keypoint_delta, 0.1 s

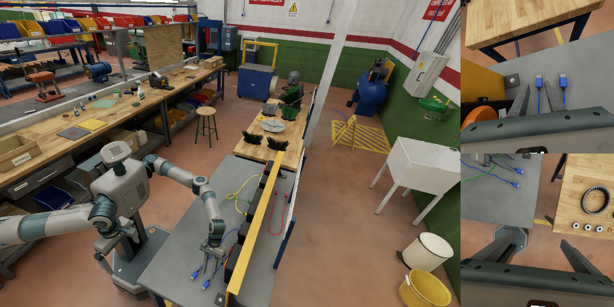R -390 846 430, 0 100 0, -37 0 -93, 128. L -57 1135 489, -14 86 -49, -89 10 45, 40. Base. Camera 1210, 3 59 81, 100 -5 0

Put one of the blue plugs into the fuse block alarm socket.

R500500500 L500506496500501501499501500
